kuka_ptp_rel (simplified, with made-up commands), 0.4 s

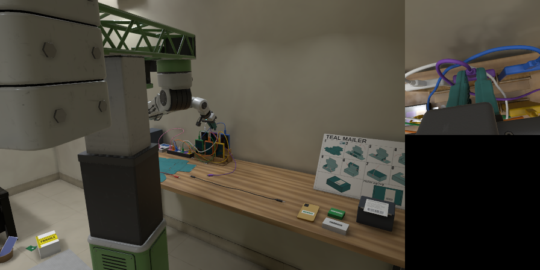R joints -50 73 84 81 -64 -54 -13, 997 16 234, 61 -21 -77, -32 -95 0, 12. Torso joints 489. Base. Camera -709 -439 626, 92 29 -25, 29 -96 -3

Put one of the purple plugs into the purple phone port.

PTP_REL {A1 0.13, A2 -1.02, A3 0.32, A4 -0.83, A5 0.58, A6 0.83, A7 0.63}
GRIP(0.0)
